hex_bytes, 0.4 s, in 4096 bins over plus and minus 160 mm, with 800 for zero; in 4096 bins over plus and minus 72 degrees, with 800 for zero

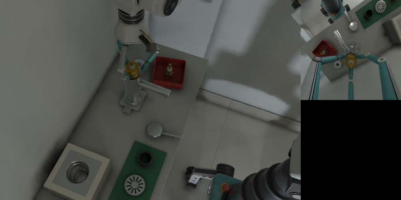R -26 667 494, 0 100 0, -99 0 -11, 46, tips 0 -29 199, 25 15 199, -26 15 199. Base. Camera 840, 3 86 50, 100 -4 0

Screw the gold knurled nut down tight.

8067FD7FD80780B24DB96800800800800800800800800800800800800
